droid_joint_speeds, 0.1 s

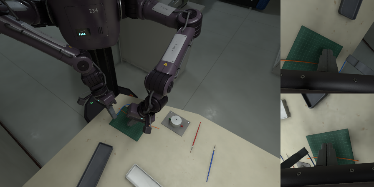R joints 118 7 -130 111 -36 -12 -114, 476 47 858, 40 27 -88, -73 -49 -48, 0. L joints 95 38 -108 83 -61 31 123, 528 116 858, -14 -47 -87, -25 -84 49, 0. Torso joints 664. Base. Camera 881 93 1510, -61 12 -78, 19 98 0

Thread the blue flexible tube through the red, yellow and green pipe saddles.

[0.00, 0.00, 0.00, 0.00, 0.00, 0.00, 0.00, 1.00, 0.00, 0.00, 0.00, 0.00, 0.00, 0.00, 0.00, 1.00, 0.000, -0.036, 0.257, -0.16]
